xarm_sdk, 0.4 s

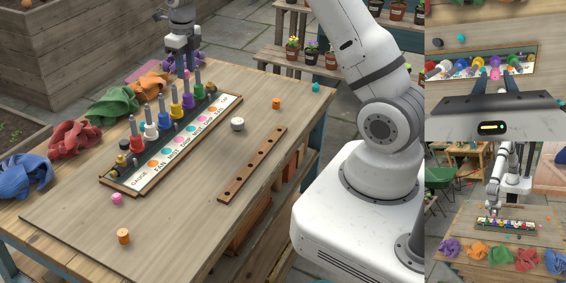R 652 -53 174, 0 0 -100, 11 -99 0, 37. Base. Camera -104 746 752, 51 -61 -61, -78 -62 -4
arm.set_servo_cartesian([652.2, -53.0, 174.3, -179.8, -0.3, 6.6])
arm.set_gripper_position(284)
base.move(0.0, 0.0, 0.0)

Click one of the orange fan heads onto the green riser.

arm.set_servo_cartesian([627.7, -78.9, 206.2, -179.9, -0.3, 6.6])
